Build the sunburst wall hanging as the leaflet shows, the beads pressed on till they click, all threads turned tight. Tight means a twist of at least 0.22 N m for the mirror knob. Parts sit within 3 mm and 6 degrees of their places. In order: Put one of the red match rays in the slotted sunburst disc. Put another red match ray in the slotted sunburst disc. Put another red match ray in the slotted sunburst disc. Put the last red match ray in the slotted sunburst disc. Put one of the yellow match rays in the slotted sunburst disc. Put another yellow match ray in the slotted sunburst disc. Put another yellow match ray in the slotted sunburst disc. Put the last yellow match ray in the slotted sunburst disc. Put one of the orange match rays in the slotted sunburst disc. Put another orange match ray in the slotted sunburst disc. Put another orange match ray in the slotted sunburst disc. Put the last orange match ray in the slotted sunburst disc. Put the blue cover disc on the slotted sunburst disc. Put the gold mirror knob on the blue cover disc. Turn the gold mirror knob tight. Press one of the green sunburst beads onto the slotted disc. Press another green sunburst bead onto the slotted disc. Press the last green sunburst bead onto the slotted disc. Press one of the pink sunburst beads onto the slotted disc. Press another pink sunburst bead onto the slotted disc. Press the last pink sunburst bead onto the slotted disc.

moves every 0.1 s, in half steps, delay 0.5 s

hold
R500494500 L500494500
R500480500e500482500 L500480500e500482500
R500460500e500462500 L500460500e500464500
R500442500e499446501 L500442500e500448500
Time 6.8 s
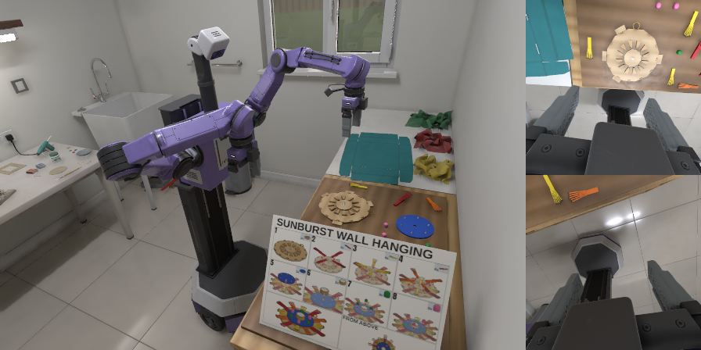C531 R473630455500600500445500416094e395588427 L567618510500600500445500416094e512564574

R499434501e500438503 L499434501e499442499
R499436501e500440503 L499436501e500442500
R500448500e499446499 L500448500e500442500
Re500462497 L500468500e501456501
hold
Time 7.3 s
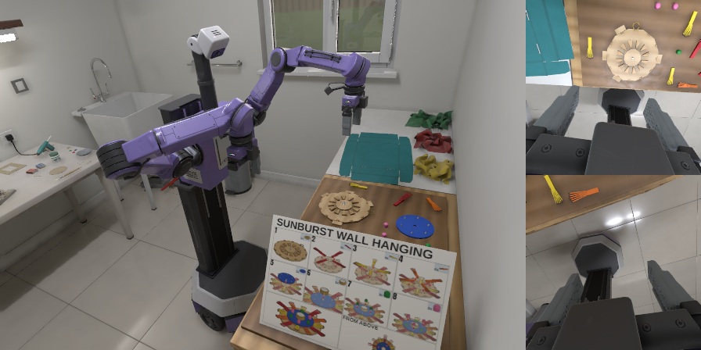C531 R473626455500600500445500416094e395584427 L567615510500600500445500416094e512560574

R500496500
hold
hold
hold
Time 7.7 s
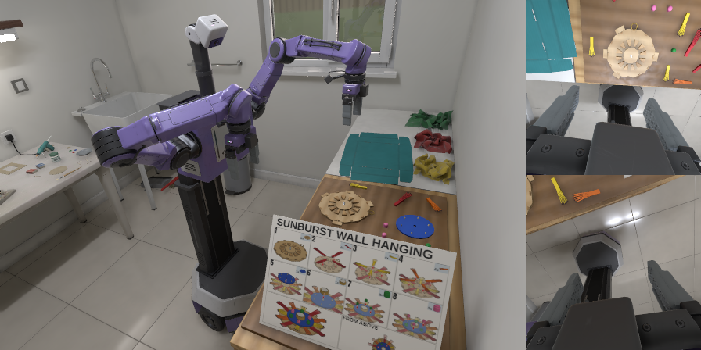C531 R473617455500600500445500416094e395575427 L567605510500600500445500416094e512552573

B500500495
B500500486
B500500474
B500500464
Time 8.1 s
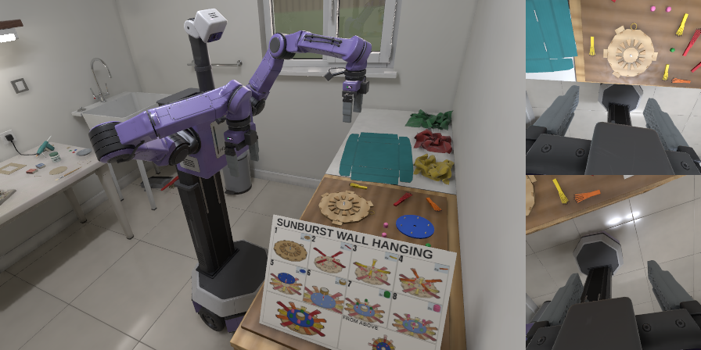C531 R473616455500600500445500416094e395574427 L567604510500600500445500416094e512551574

R497500497 L499498496 B500500455
B500500446
R497500500 B500500438
L499500499 B500500431
B500500426
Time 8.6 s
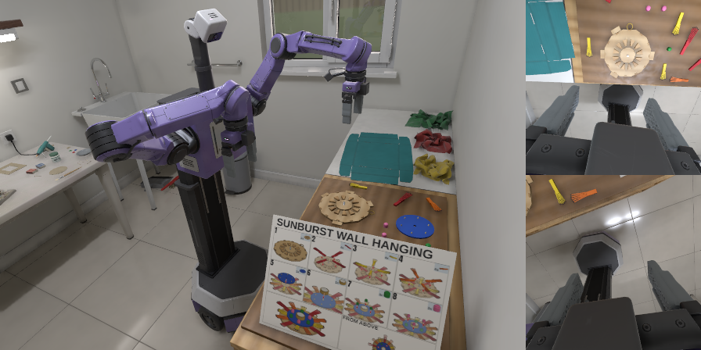C531 R470616453500600500443500418094e390574428 L566604506500600500442500418094e513551571

R497498500 L496500499 B500500421
B500500418
B500500415
B500500415
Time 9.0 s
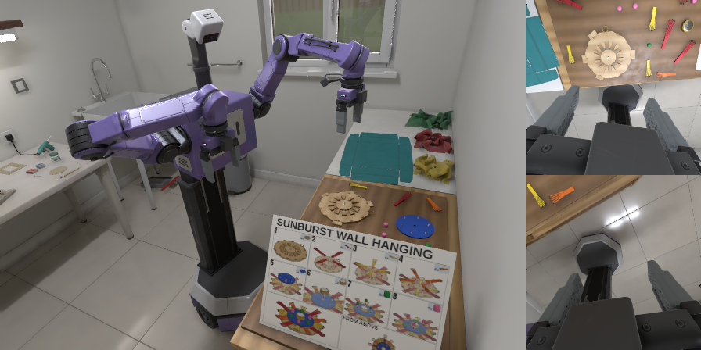C531 R452616447500600500429500429094e367574437 L556604482500600500429500429094e515551553

R499500501 B500500415
B500500418
B500500421
B500500425
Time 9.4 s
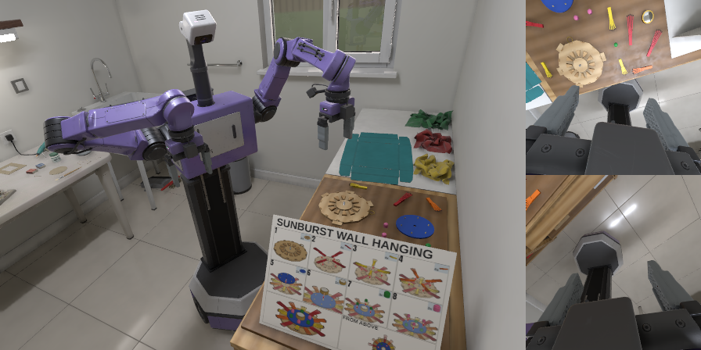C531 R428616444500600500415500447094e342574454 L537604454500600500415500447094e513551532

B500500431
B500500438
R503500500 B500500447
L503500500 B500500455
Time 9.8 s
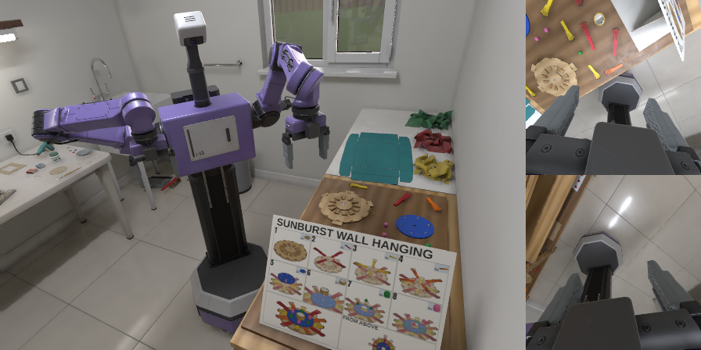C531 R402616447500600500405500469094e322574477 L511604430500600500405500469094e507551512

L504500501 B500500465
B500500475
B500500485
R504498499 L504500501 B502500494
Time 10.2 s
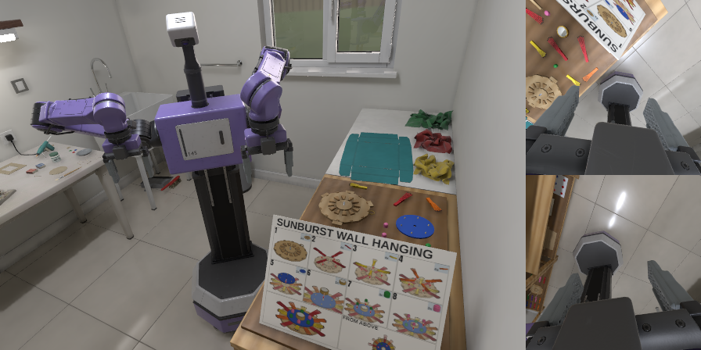C531 R385616452500600500401500486094e312574493 L489604417500600500401500486094e500551501

B509500500
L504500499 B520500501
B533500501
B544500500
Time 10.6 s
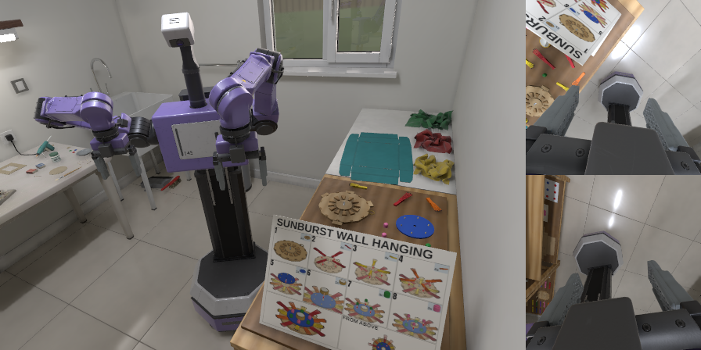C531 R374616458500600500400500497094e307574506 L474604411500600500400500497094e494551492

R499504490 B554500501
B561500500
B566500500
B568500500
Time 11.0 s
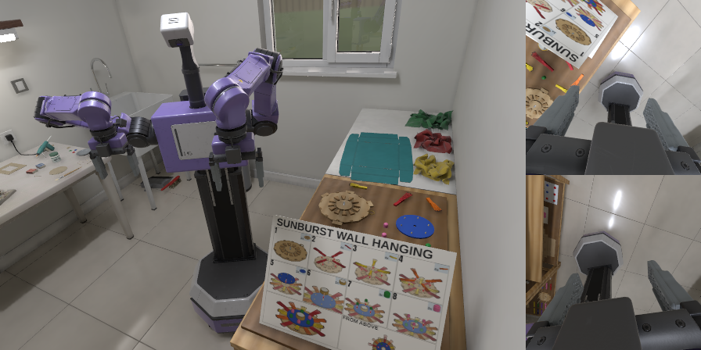C531 R374615454500600499400500498094e307574499 L474604407500600499400500498094e495550485

B568500500
B566500500
B561500500
B554500500
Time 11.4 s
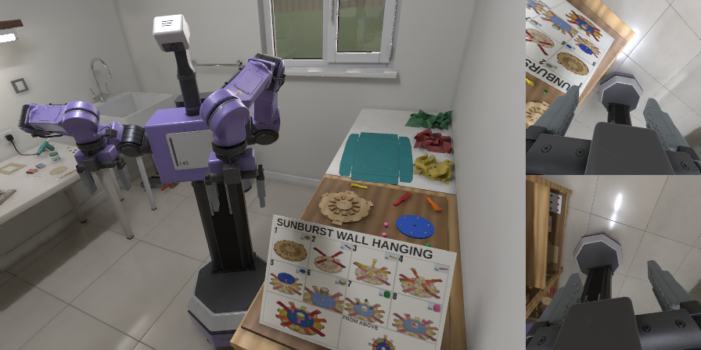C531 R375616430500600500400500497094e308574475 L474604383500600500400500498094e495551461

B545500500
B535500500
B523500501
B511500501
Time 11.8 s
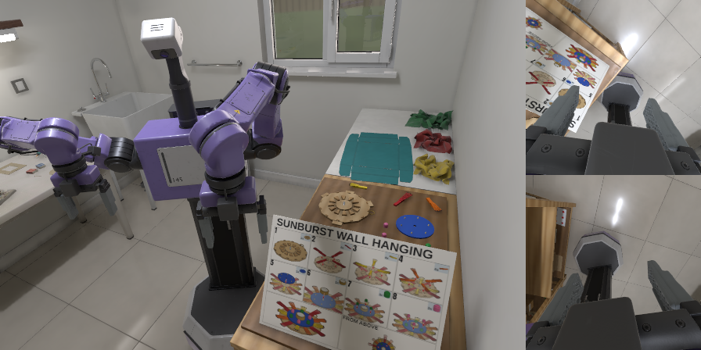C531 R375616402500600500400500497094e308574448 L475605355500600500400500498094e496551434

B502500505
B499500512
B499500524
B500500535
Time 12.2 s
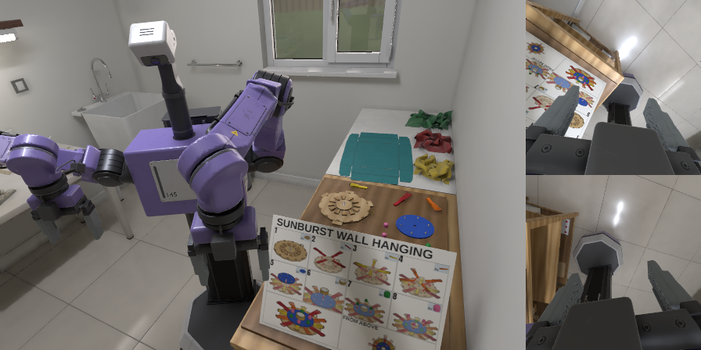C531 R376616384500600500400500497094e309574432 L476605337500600500400500498094e496551419

R504502496 L504504496 B500500545
L504502499 B500500554
B500500562
R503498503 L503498506 B500500568
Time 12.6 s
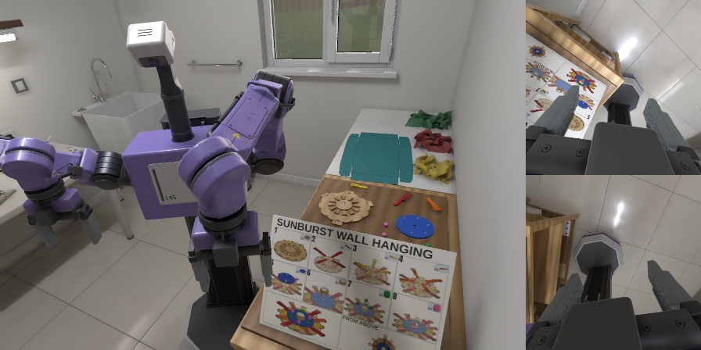C531 R377616383500600500400500496094e309574430 L477604338500600500400500496094e497551419

B500500574
L503500500 B500500579
B500500583
B500500584
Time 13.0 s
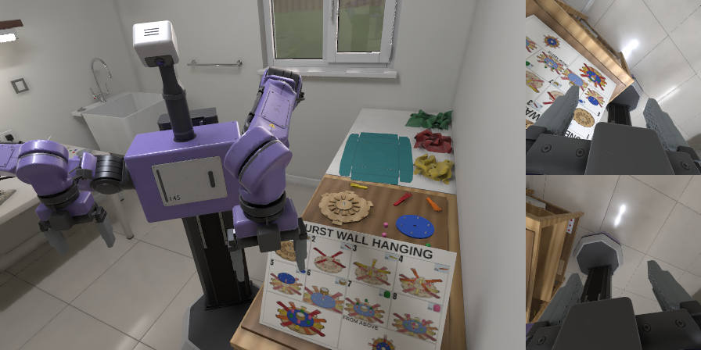C531 R391616376500600500402500482094e319574411 L497605346500600500402500482094e505551431

B500500585
B500500584
B500500583
B500500579
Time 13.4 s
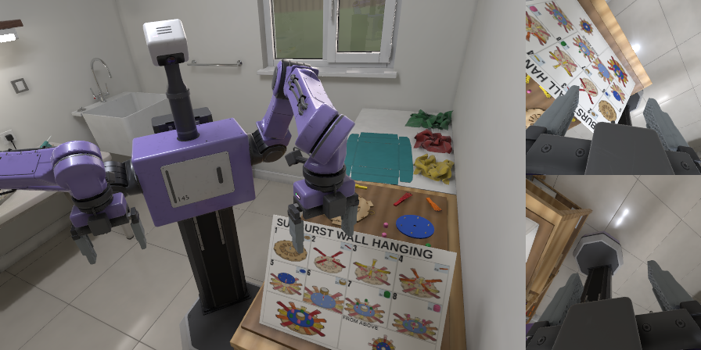C531 R414616370500600500408500461094e336574388 L523604364500600500408500461094e513550450

B500500574
B500500567
B500500561
B500500553
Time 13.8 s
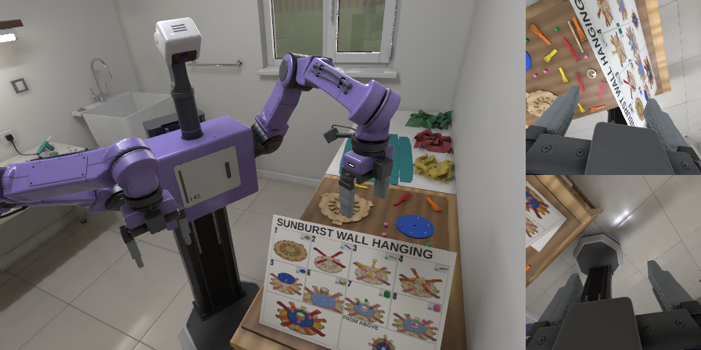C531 R439616370500600500420500440094e359574369 L547604390500600500420500440094e517550471

B500500544
R499500499 L499500499 B500500533
B500500523
R496500499 L497500497 B500500512
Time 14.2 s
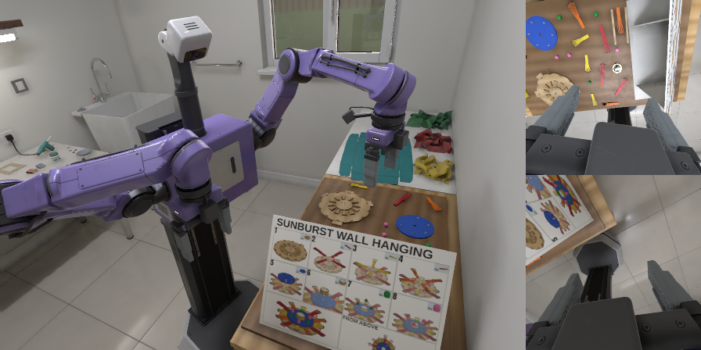C531 R461616375500600500434500425094e382574357 L563604417500600500434500425094e516550489

L496500496
hold
R499500499
hold
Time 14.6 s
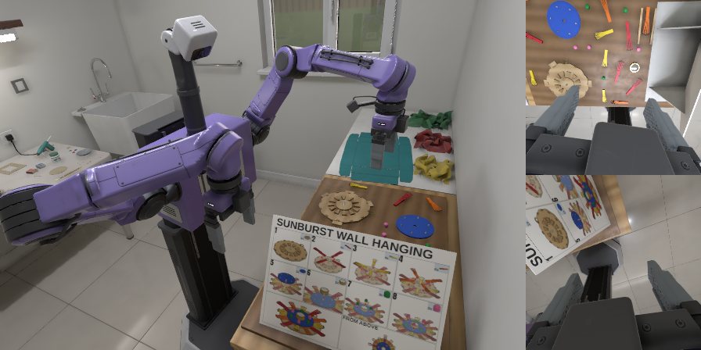C531 R473616380500600500443500418094e394574353 L569604433500600500443500418094e514550498

hold
R501494499499494499500
R501486493497486494500
R504472484493470487500
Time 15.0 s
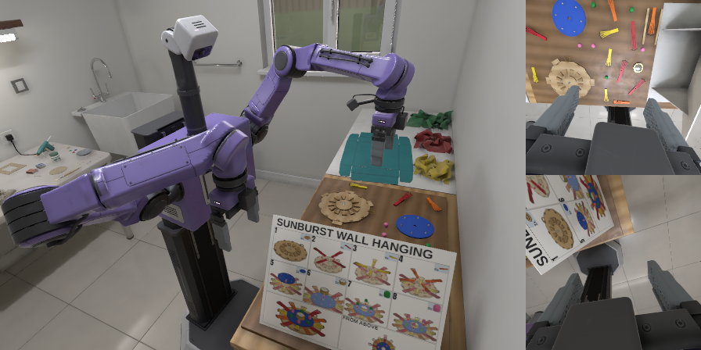C531 R473616380500600500444500417094e395574353 L569604434500600500444500417094e514550498

R507460476492454480500
R513442468489434472500
R514432460490422467500
R514430460492420466500
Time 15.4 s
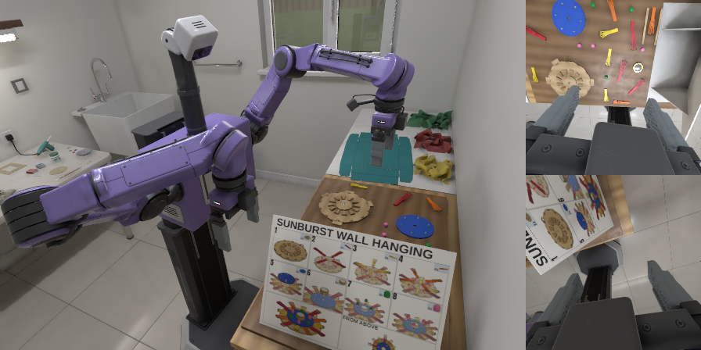C531 R474616380501600500445500416094e395574353 L569604434500600500444500417094e514550498

R512438463495430469500
R509454472497446475500
R507468482499462482500
R504482490
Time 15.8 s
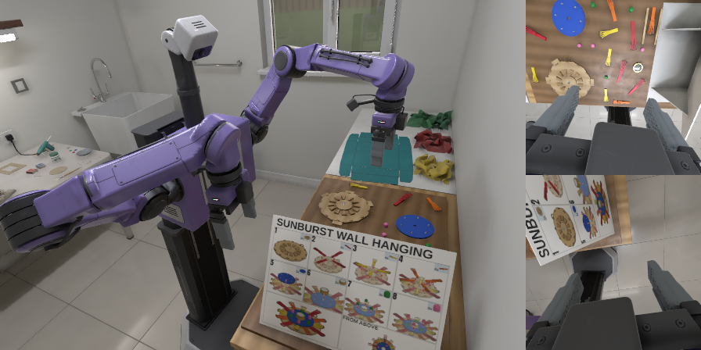C531 R474611377509600497463501407094e392576352 L569604434500600500444500417094e514550498

hold
hold
hold
hold
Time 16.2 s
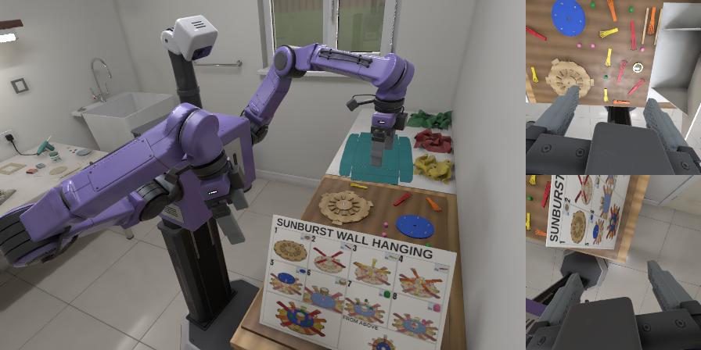C531 R476600371528596502504500400094e387583350 L568604434500600500444500417094e514550498

L501510496500498500460
L503524492500498500460
L506552486500494500460
L509578477500492500476
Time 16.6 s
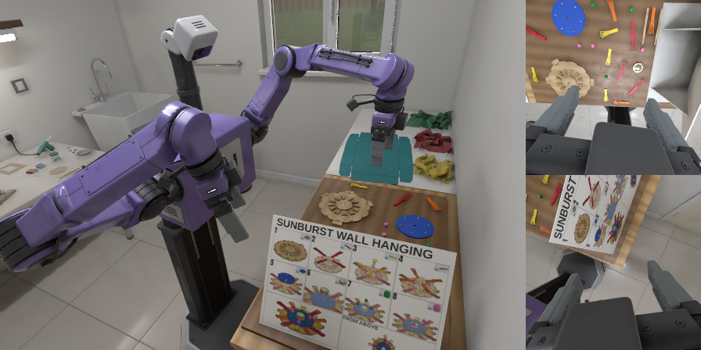C531 R477599370531595503511500401094e387584350 L569604434500600500444500417094e514550498

L513610468500488500500
L519634459500486500500
L520650455500484500500
L521658453500482500500
L520660452499482499500
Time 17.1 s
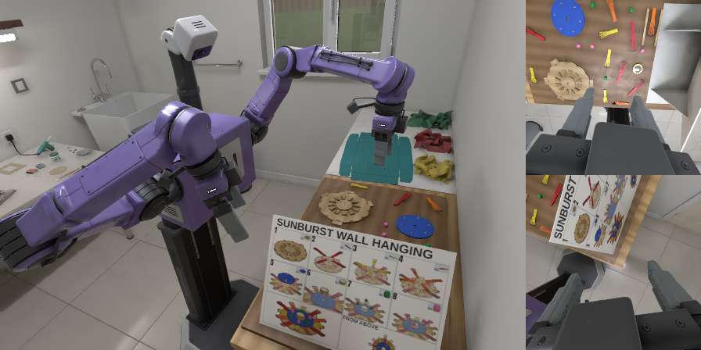C531 R477598370531595503511500401094e387584350 L569609433500600500446500416030e515552496

L520662452499482499500
L520662452499482499500
L520662452499482499500
L520662452499482499500
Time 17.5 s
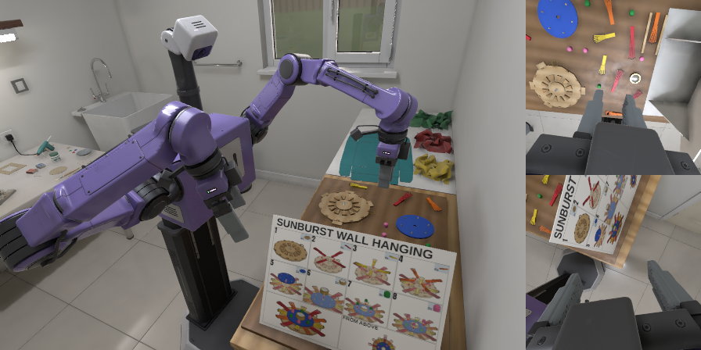C531 R477599370531595503510500401094e387584350 L572629427500600500452500412030e520559488

L521658453499482499500
L517644458499486499500
L514622463499488499500
L510592473499490499500
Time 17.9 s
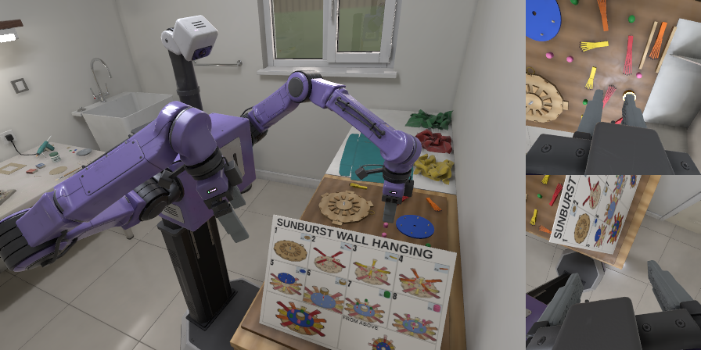C531 R477599370531595503510500401094e387584350 L575653420499600500461500408030e525571478

L507562479
L506536489
L503516494
hold
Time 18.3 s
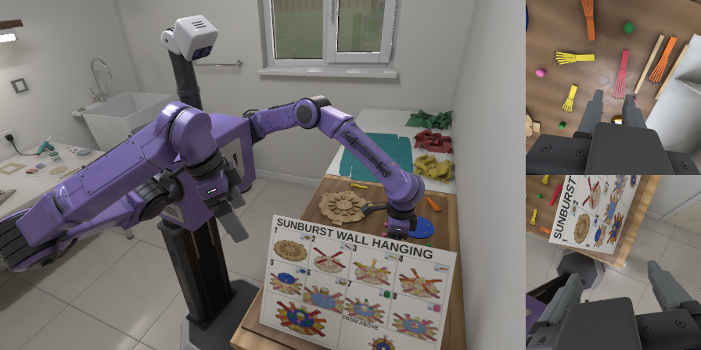C531 R477599370531595503510500401094e387584350 L578677413500600501469500405030e528590470

hold
hold
L500512500
L500524500
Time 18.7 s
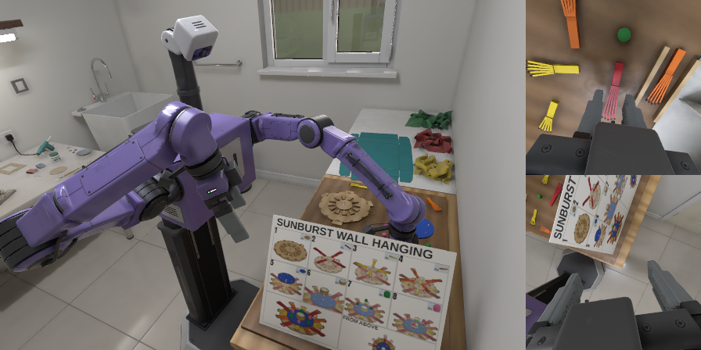C531 R477599370531595503510500401094e387584350 L579686410500600500472500404030e529597468

L500534500
L500536500
L500528500
L499518501500500500470
hold
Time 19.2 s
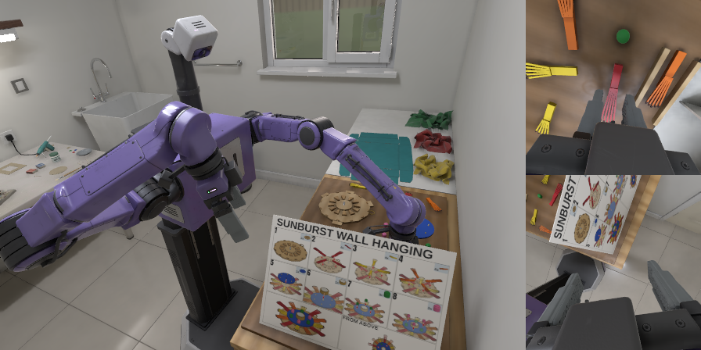C531 R477599370531595503510500401094e387584350 L579688409500600500472500404030e529599467

hold
hold
hold
hold
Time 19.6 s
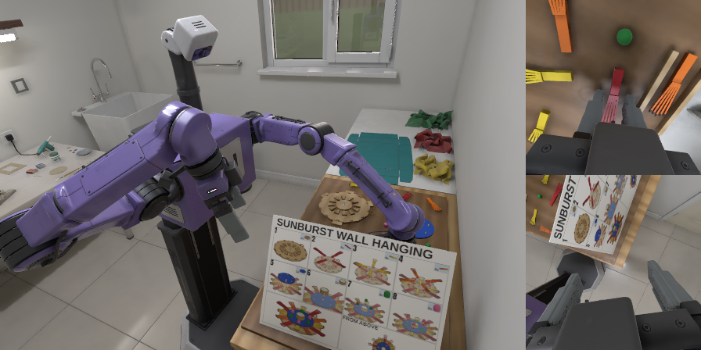C531 R477599370531595503510500401094e387584350 L579693409500600500472500404016e529603467

L500490500
L500474503
L497448511
L490430524
L480440548500502500500e500400534
L468458576501504501500e501392552
L457480607501506501500e498388564
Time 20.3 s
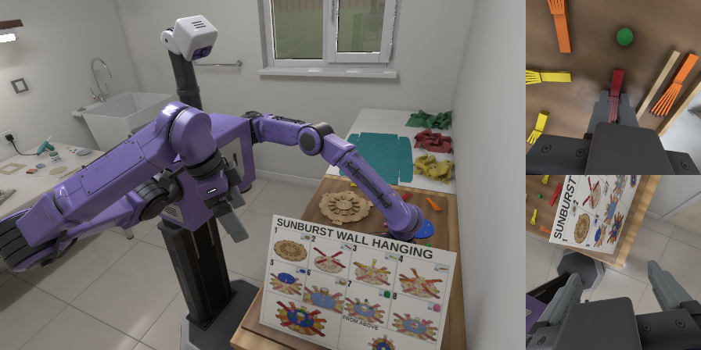C531 R477599370531595503510500401094e387584350 L579693409500600500472500404015e529602467

L448492633501508501500
L440496650501508501500
L435498657501508501500
L434498661501508501500
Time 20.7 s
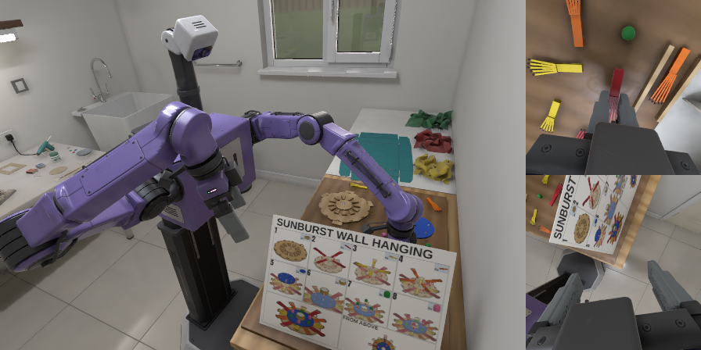C531 R477599370531595503511500401094e387584350 L578685412500600500472500404015e529592469

L435500659501508501500
L435500659501508501500
L435500659501508501500
L435500659501510501500
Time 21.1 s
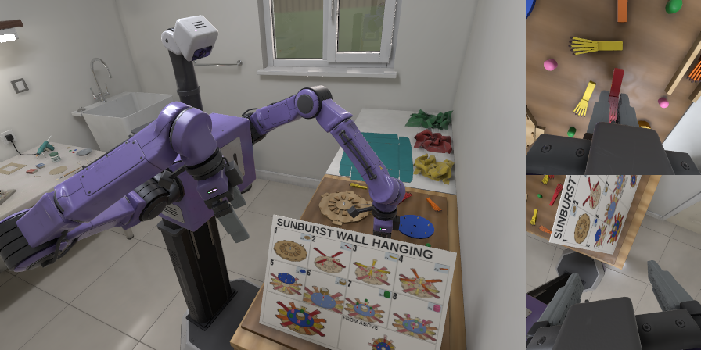C531 R477599370531595503511500401094e387584350 L570682433501600500468500405015e528571483

L435500659501510501500
L435502659501508501500
L435506657501508501500
L443516641500506500500
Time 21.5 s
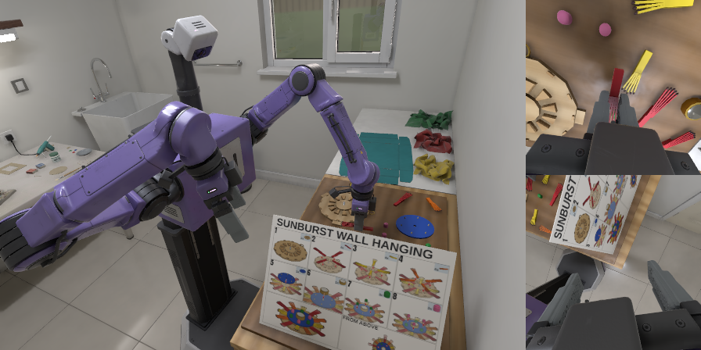C531 R477599370531595503511500401094e387584350 L561682457500600500464500407015e524559496

L450526620501506501500
L464528589
L474524562501504501500
L486514537
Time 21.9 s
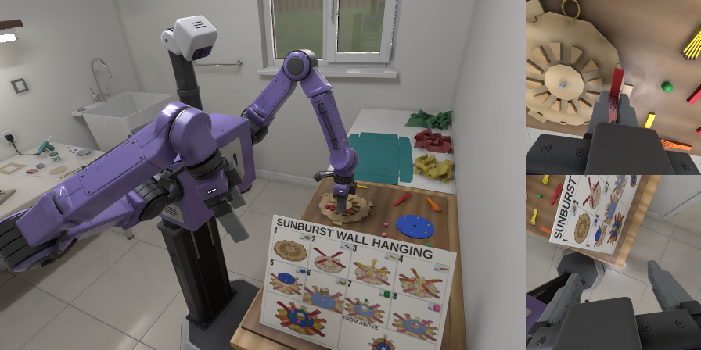C531 R477599370531595503511500401094e387584350 L551682482500600500460500408015e521553509

hold
hold
hold
hold
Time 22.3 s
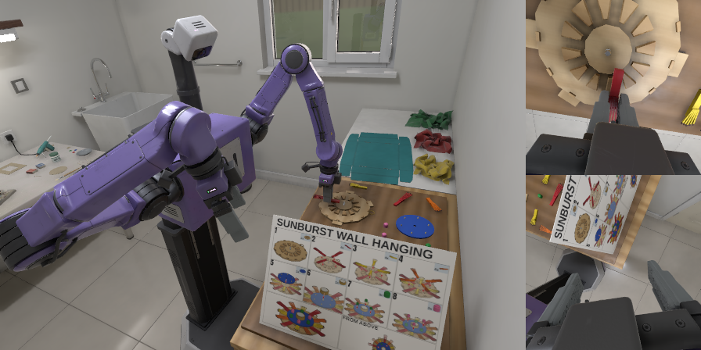C531 R477598370531595503511500401094e387584350 L544686500500600500457499410015e520552516

L499510501
L499518501500502500500
L499520501
L501516501
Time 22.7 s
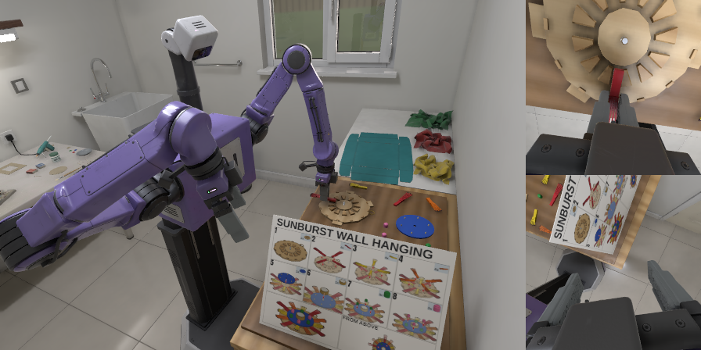C531 R477599370531595503510500401094e387584350 L543687503500600500456500410015e521552516

L504510499
L506506497
L506506497
L504506499
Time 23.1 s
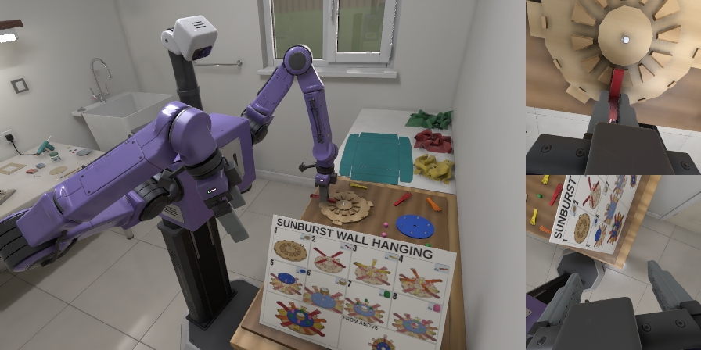C531 R477599370531595503510500401094e387584350 L543689503499600500456500410015e522553515

L501506499
L501504499501500499511
L500502500
hold
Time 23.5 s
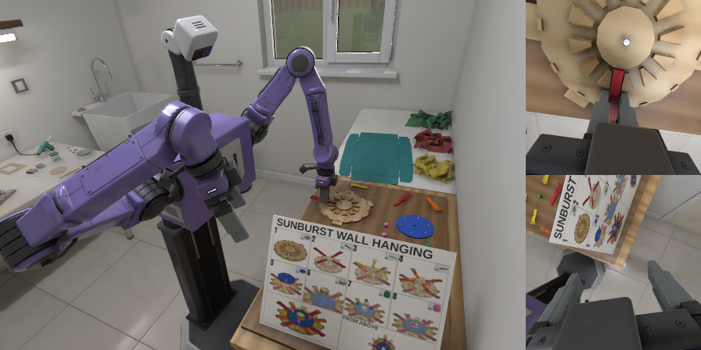C531 R477599370531595503510500401094e387584350 L543690503500600500456500410015e523554515

hold
L499500501
hold
hold
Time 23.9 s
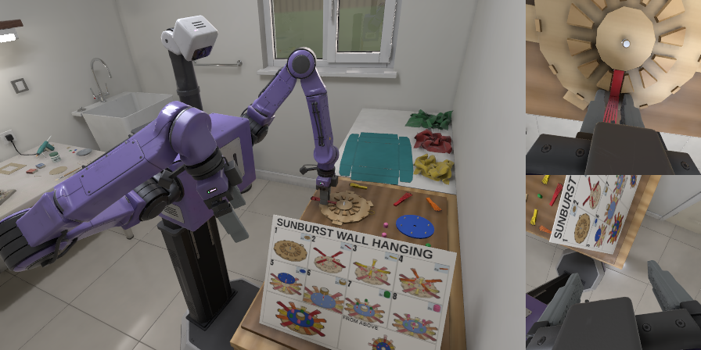C531 R477599370531595503510500401094e387584350 L543691503500600500456500410026e524555513

hold
L500486500
L500472497
L496458487500502500500
L492452474500506500504
L483462446499512501500
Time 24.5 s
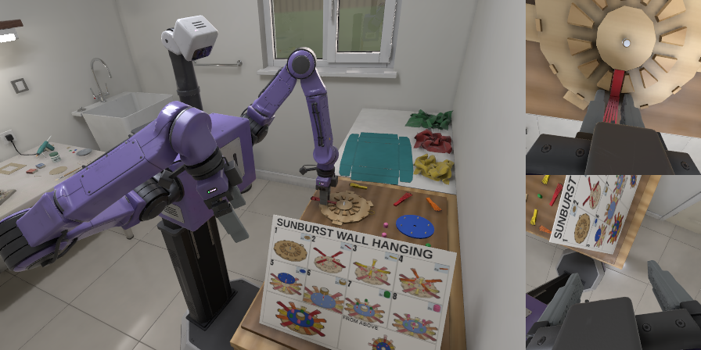C531 R477599370531595503510500401094e387584350 L543691503500600500456500410026e524555513

L476474416499520501500
L470488381500528500500e488496442
L463496354500534500500e491504419
L456498336500536500500
